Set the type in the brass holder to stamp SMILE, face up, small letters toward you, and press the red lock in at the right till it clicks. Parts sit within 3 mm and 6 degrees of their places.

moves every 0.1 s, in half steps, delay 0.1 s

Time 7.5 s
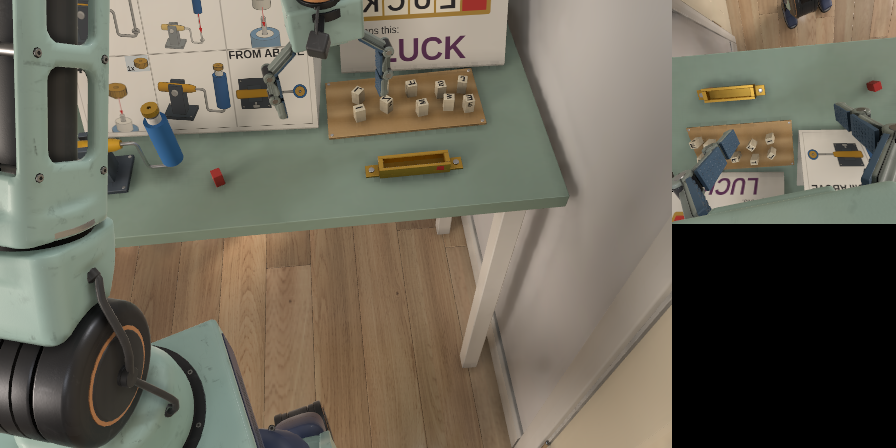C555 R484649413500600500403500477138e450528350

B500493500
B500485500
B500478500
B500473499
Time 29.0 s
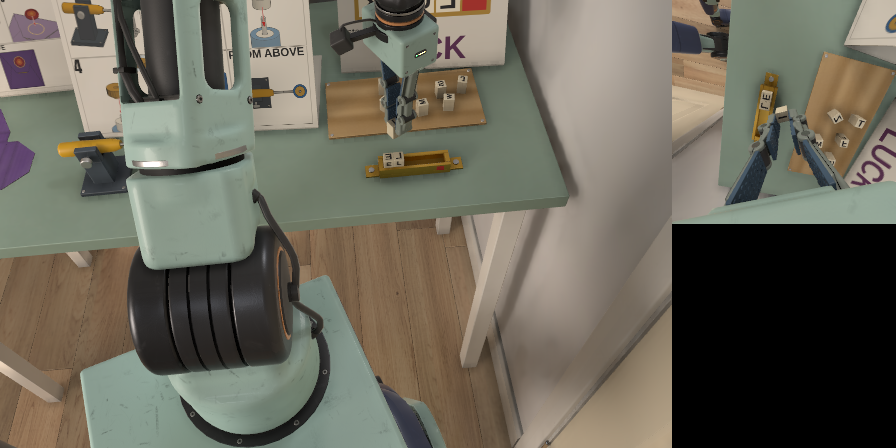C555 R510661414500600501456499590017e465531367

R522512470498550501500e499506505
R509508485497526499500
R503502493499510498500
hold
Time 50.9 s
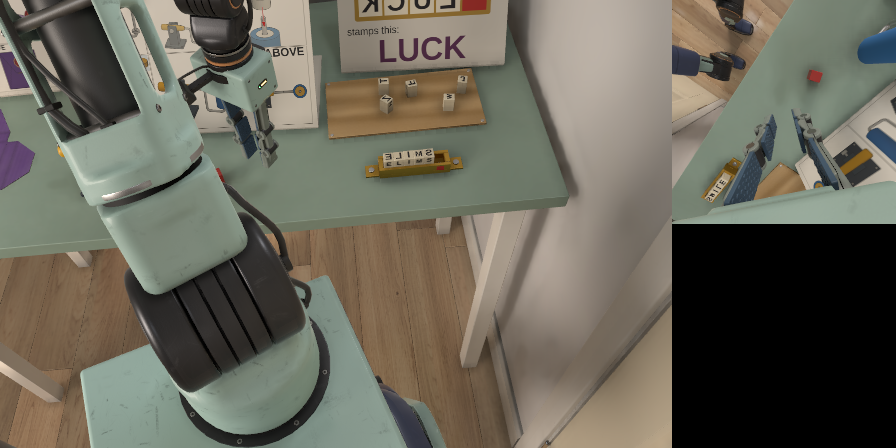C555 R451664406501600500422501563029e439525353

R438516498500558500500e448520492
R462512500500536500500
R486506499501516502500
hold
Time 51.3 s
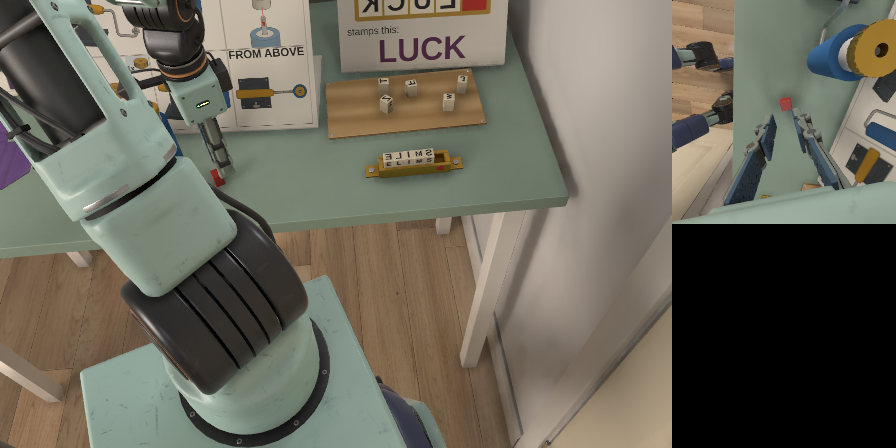C555 R437667406501600500457500590029e426529351

R500500500
hold
R497502502
R494506506
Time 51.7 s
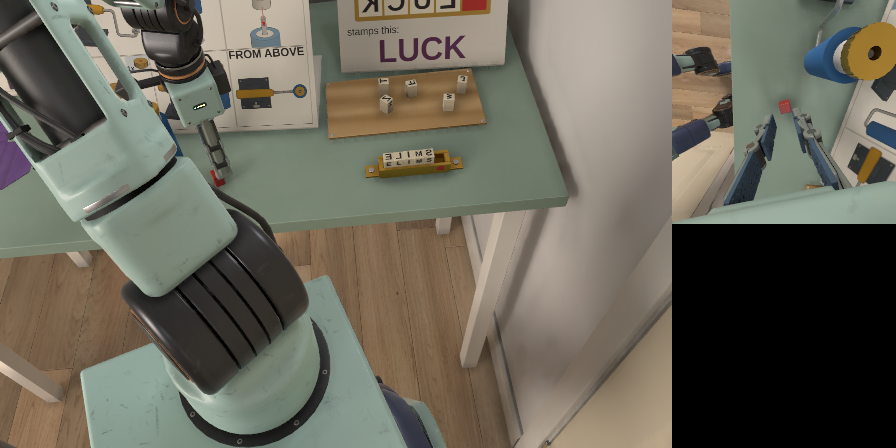C555 R436667406500600501458500591029e427529351

R493512507
R497518502
R500520500500502500500
R500522500
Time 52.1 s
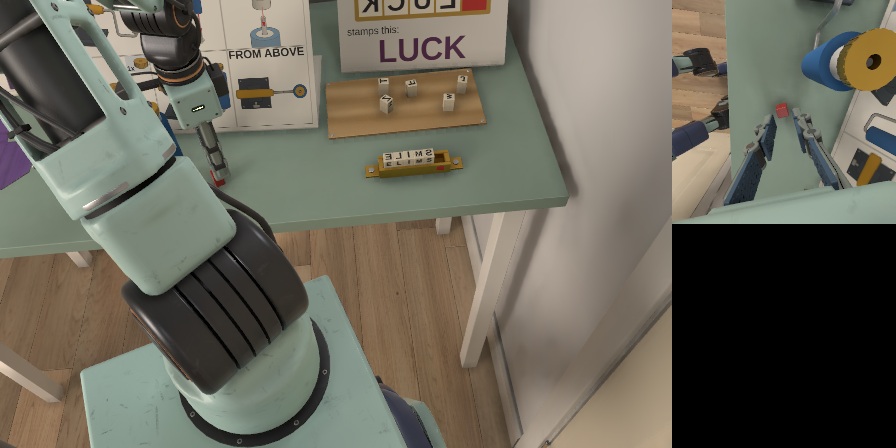C555 R435670407500600500458500591029e426531353

R498518501500500500500
R500512500
hold
R500502500
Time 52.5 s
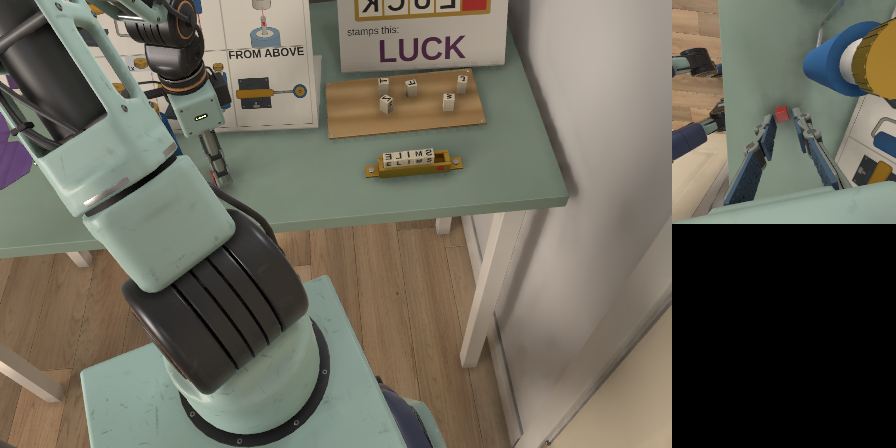C555 R435674407501600500459500591029e425533355

hold
R500500500500500500480
hold
hold
hold
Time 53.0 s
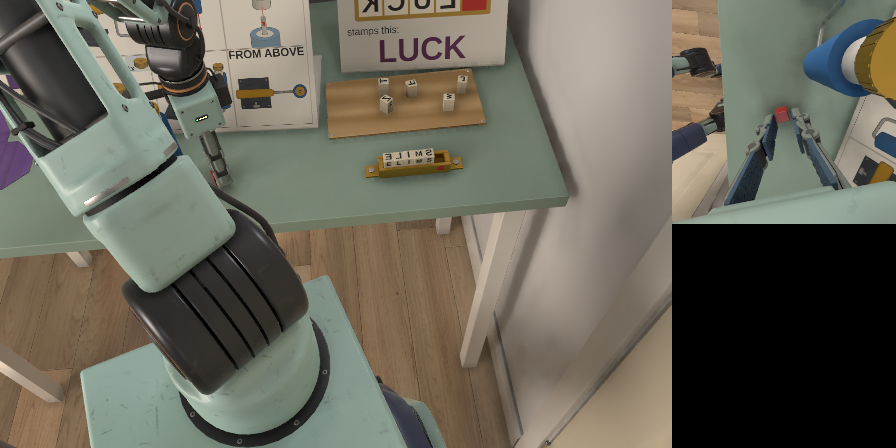C555 R435674407500600500459500591021e425533355

hold
hold
R500494500
R500486500
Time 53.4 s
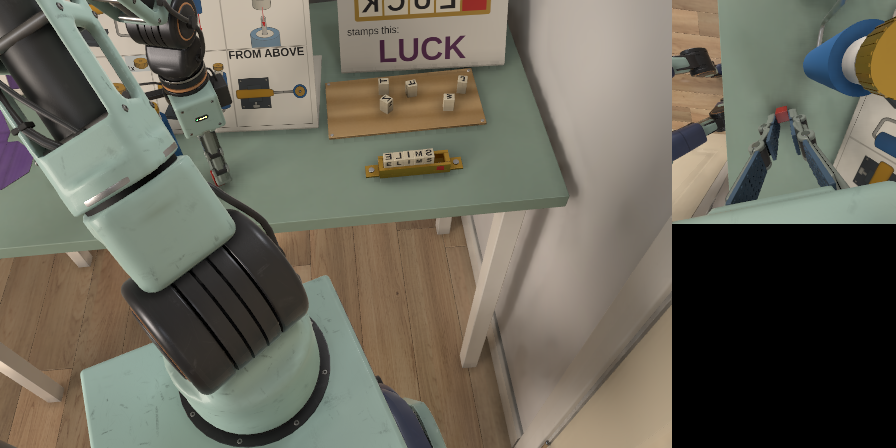C555 R435674407500600500459500591017e425533355

R500472500
R500458500
R510458501
R531474500500504500500
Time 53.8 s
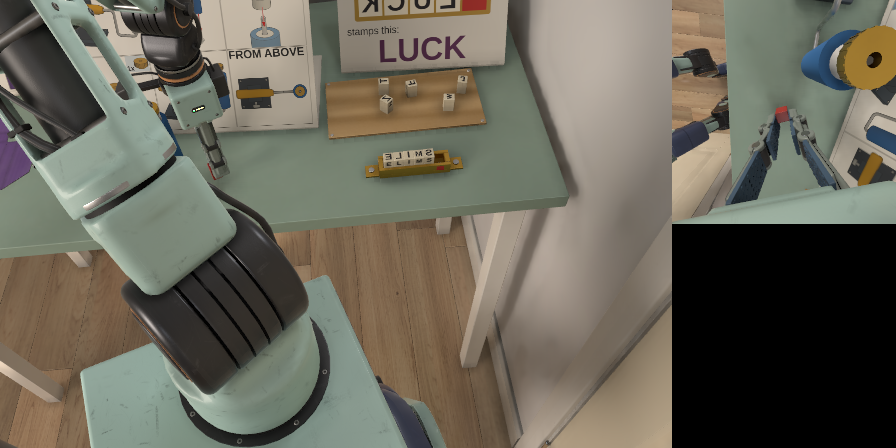C555 R435668407500600501459500591017e426530352

R557486501498506501500
R581488502498510501500
R597490502500512500500
R603492500499512498500
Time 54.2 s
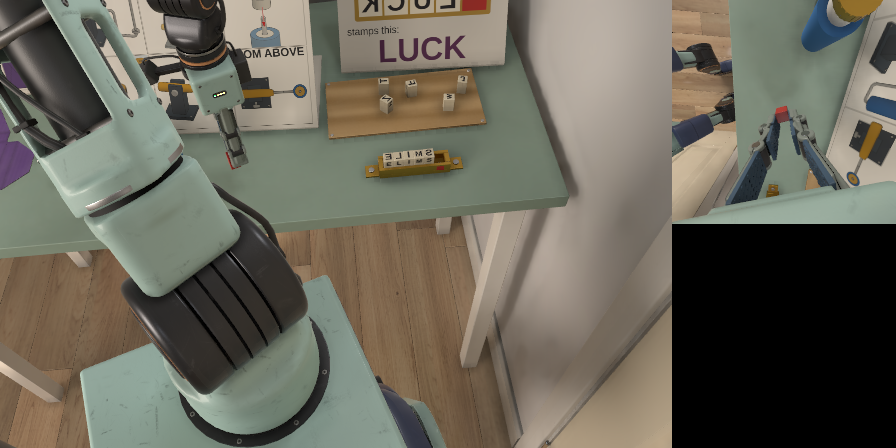C555 R447663407500600500463500593017e432527352

R606492501499512498500
R607492503500512500500
R607494503502512499500
R607496503501514497500
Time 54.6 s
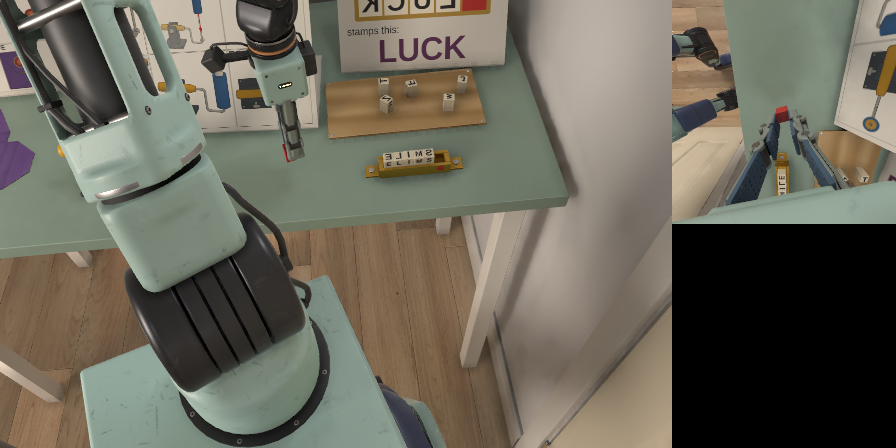C555 R470662407500600500472500596017e443526356

R609498502499514498500
R607498503500512500500e544514530
R610500501500512500500
R606502501502512499500
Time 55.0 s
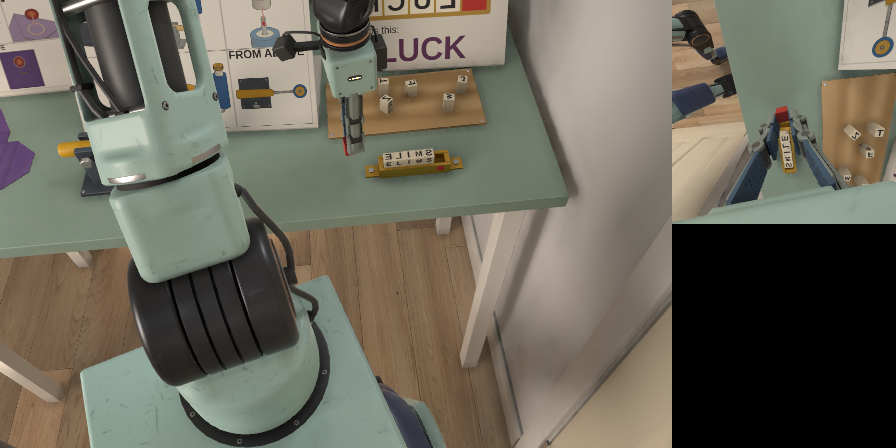C555 R494661407500600500481500598017e453528362

R606504501501514497500
R602504501501512497500
R587506501500510500500
R568508501500508500500
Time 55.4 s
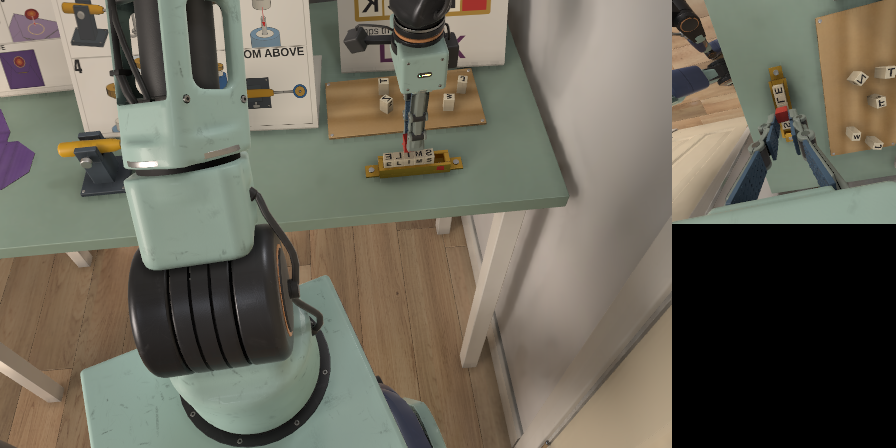C555 R517662407500600500490500600017e465532368

R542506500
R514502501501502497500
R501500502
hold
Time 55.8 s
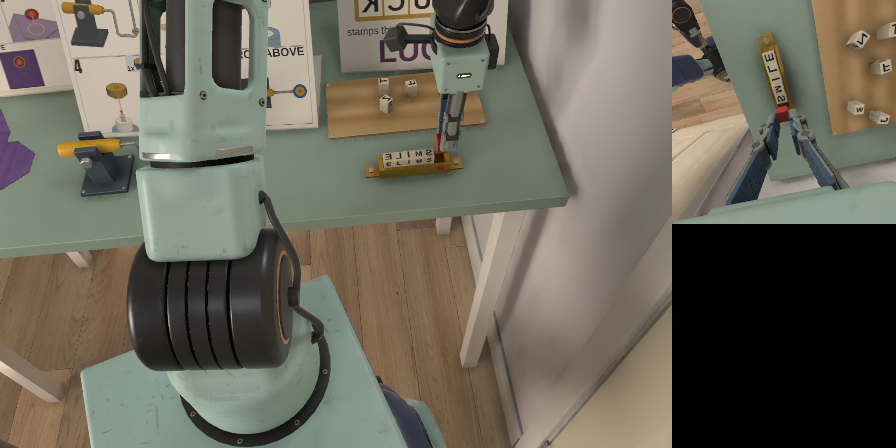C555 R527663407500600500494500600017e471535371

hold
R500512500501500502500
R500522500
R498524501
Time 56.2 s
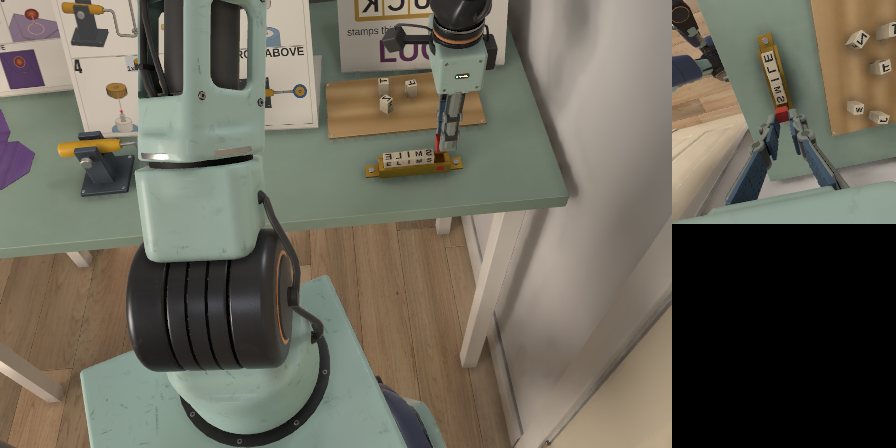C555 R527664407500600500495500600017e471536371

R497520499
R497520499
R498518501
R499516503
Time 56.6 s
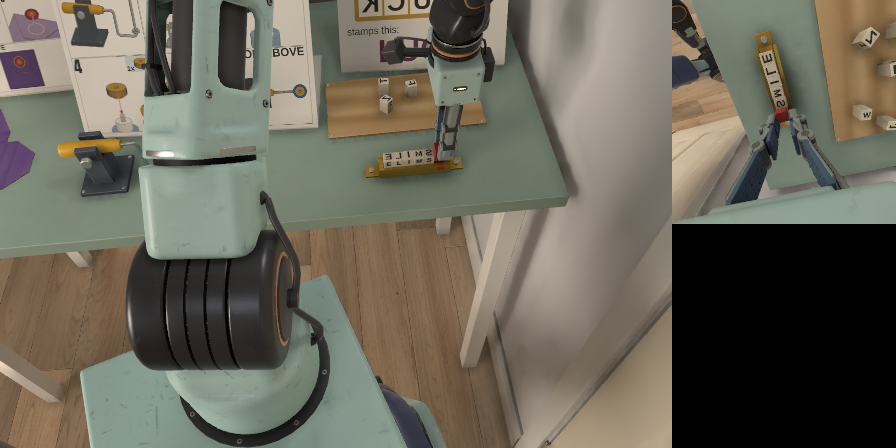C555 R526669407500600500495500600017e472538373

R500516500
R500516500
R497514499
R498516501
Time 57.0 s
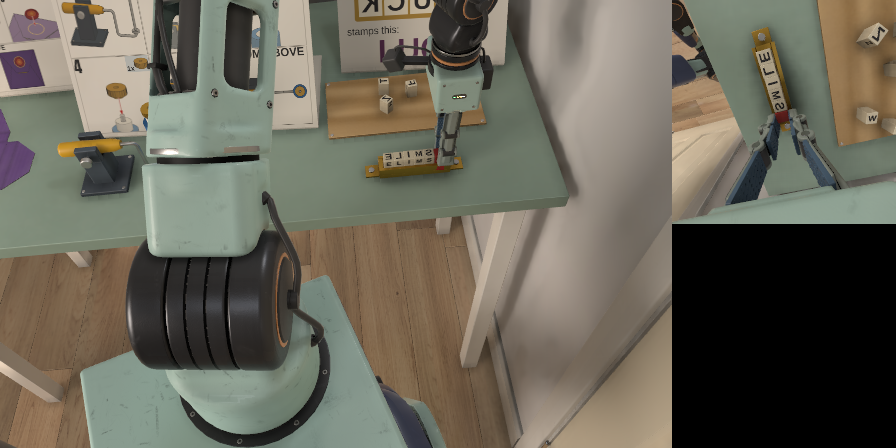C555 R526671408500600500495500600017e473540375

R498518501
R497518499
hold
hold
R497510499
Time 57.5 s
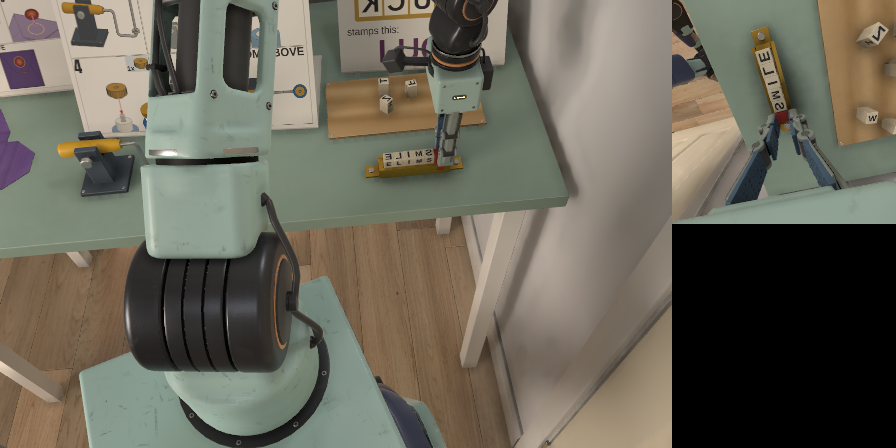C555 R527672408501600500494500600017e474540375

R497502499
R497498499
hold
R498496501501500502500
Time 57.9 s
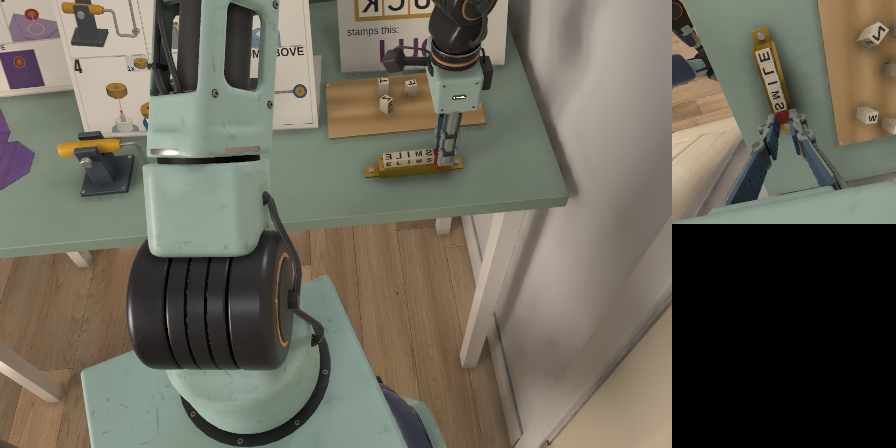C555 R526672408501600500495500600017e473540375

hold
hold
R498496501500500500511
hold
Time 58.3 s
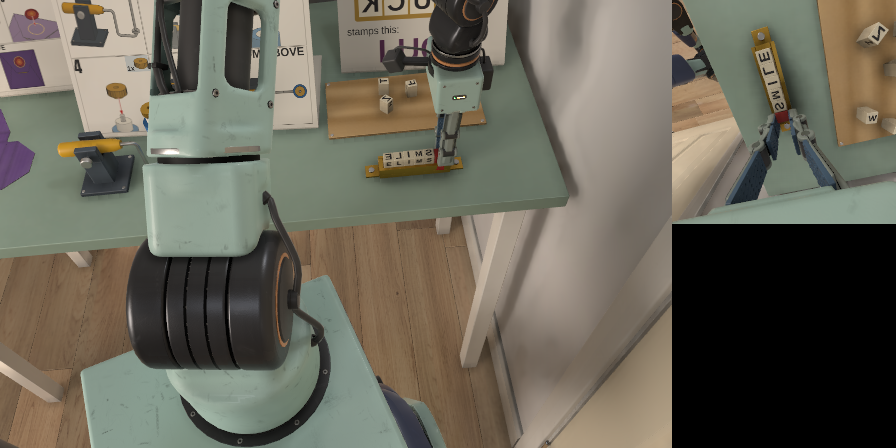C555 R526672408501600501495500600017e474540374

hold
hold
R502492499
R500478500
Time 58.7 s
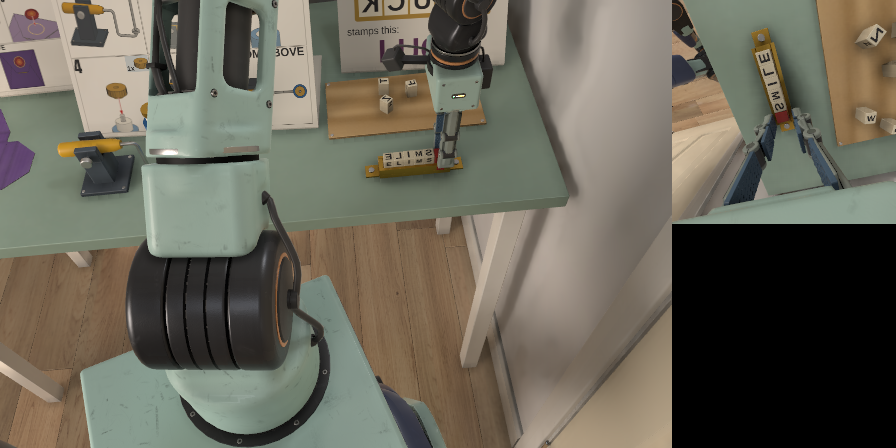C555 R526671408500600501494500600028e473539374

R495470496500500500540
R489466493500500500540
R479458489500500500540
R471444483498500501538
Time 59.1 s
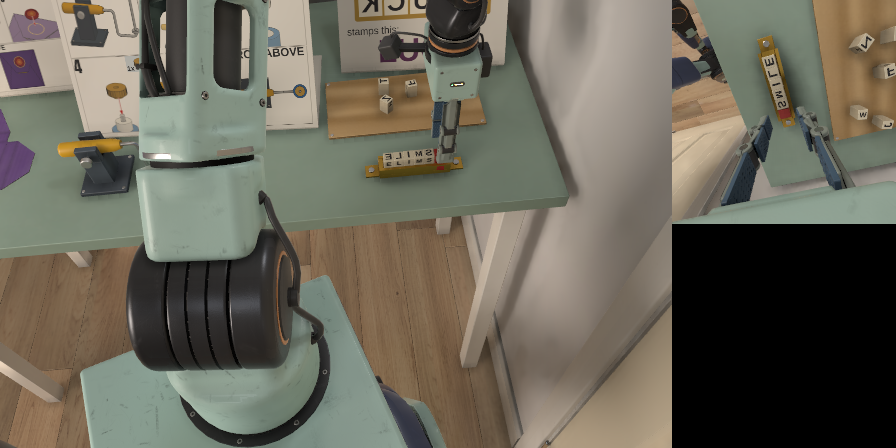C555 R525664407500600501495499600048e471536371

R466434479
R466432479
R470438481
R476452487e475474463
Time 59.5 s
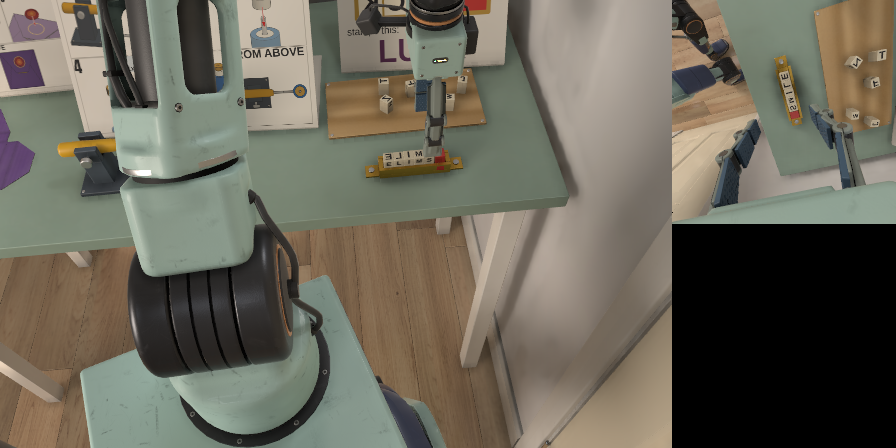C555 R517650403500600501495499600080e465526361

R485472491e482486478
R493490497
hold
R501502502500500500500
